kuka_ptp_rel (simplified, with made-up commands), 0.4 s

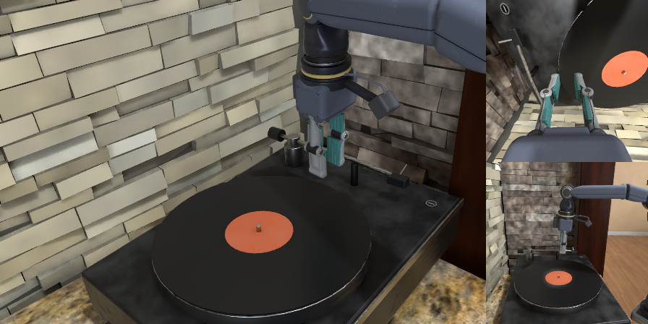R joints -30 12 5 81 -3 83 -16, 456 222 208, 9 2 -100, -77 63 -6, 27. Camera -136 204 535, 86 21 -47, 18 -98 -11

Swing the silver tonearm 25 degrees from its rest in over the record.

PTP_REL {A1 6.19, A2 6.44, A3 -6.23, A4 -7.28, A5 3.33, A6 4.59, A7 -12.52}
GRIP(30.0)
